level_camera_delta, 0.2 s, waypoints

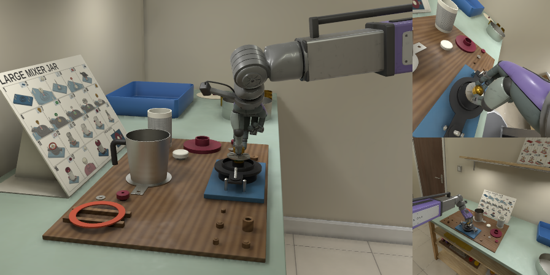R 84 307 922, -3 100 0, 17 0 99, 18, tips 15 30 122, 24 64 123, 6 63 123, -8 28 65, -17 31 56. Base. Camera 406, 1 30 95, 100 -2 0

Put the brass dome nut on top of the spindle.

R500501501500552499485t504517494i498489497m500493497r500500499l501500501 B500500500
